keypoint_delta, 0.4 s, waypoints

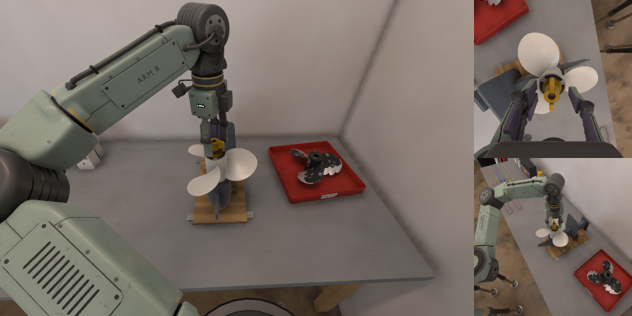R -58 302 404, 0 100 0, -32 0 -95, 56. Base. Head 9 41. Camera 595, 0 66 75, 100 0 0

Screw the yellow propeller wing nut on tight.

R485498531493500496506500502 B500500500 E500500
